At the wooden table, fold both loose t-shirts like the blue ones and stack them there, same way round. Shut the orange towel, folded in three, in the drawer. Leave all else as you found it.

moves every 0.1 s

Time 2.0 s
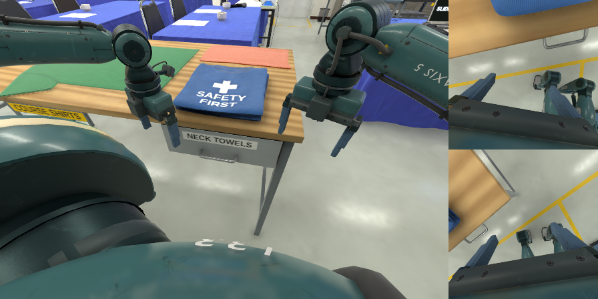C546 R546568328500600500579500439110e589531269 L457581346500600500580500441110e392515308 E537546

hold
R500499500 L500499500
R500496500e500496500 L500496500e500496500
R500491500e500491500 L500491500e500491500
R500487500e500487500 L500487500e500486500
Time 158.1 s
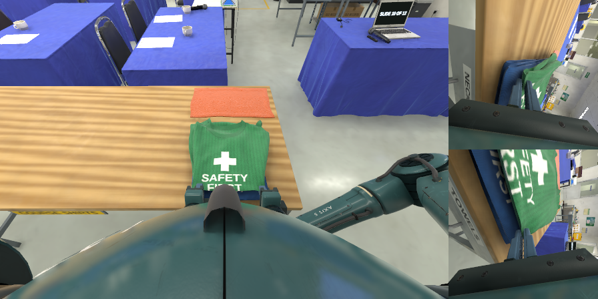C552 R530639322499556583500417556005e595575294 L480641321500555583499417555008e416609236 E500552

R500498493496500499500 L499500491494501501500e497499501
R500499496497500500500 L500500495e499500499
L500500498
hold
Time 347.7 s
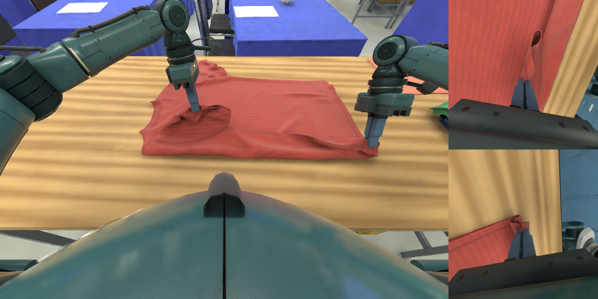C554 R594593327500583444500444417004e619540287 L480590354514596475500475403003e419543314 E500554

R500506507494500500500e488496516 L501514521
R500507506493500500500e487495515 L501516521499500500500
R500507506494500500500e487497515 L501517519499500500500
R500505504 L501510512
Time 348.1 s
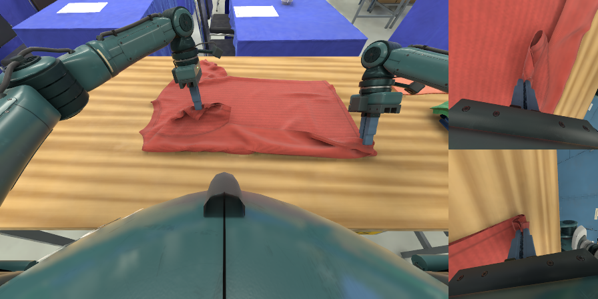C554 R594596330500577436500436423004e613538294 L480597363514595473500473404003e429544316 E500554

R500501501499500500500
R500499500
hold
hold
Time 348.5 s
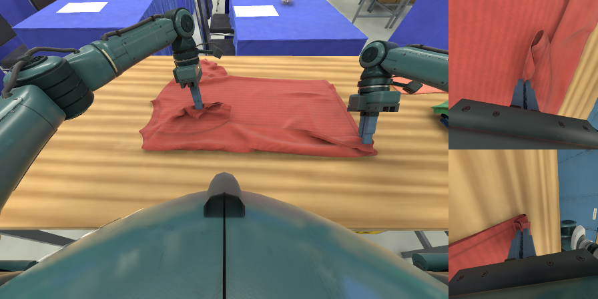C554 R594596331500577436500436423004e612538294 L480597364514595473500473404003e430544316 E500554

hold
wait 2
R500501501507500500510e507493494 L500502501503500501510
R500503503513500500517 L500503502506500502517
R500503505516501500500e515490484 L500503504507500503500
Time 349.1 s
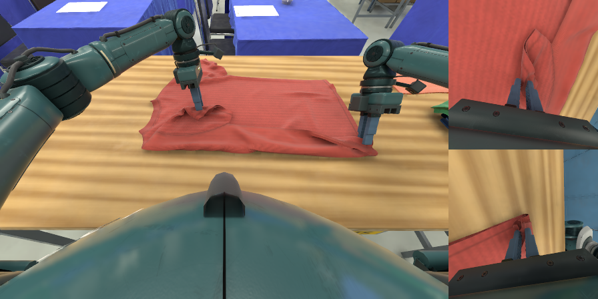C554 R594597331500583444500444417014e615536291 L480598364513597478500477403017e428544316 E500554

R500503507516500500500e513492484 L500503507508500503500
R500502509516500500500e512493484 L500503509509501502500
R500502510516500500500e511496485 L499502511509500502500
R500502512516500500500e510499486 L500501513509500502500
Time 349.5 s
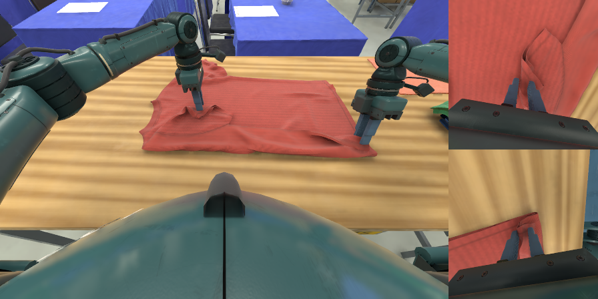C554 R594598335500594465500465406021e621533284 L480599368509599490500490401020e427544316 E500554

R500502514516500500500e509500486 L500501515509500502500
R500501518515500500500 L500501519509500502500
R500500521514500500500 L500500521510500502500
R500500521514500500500 L500498521510500502500
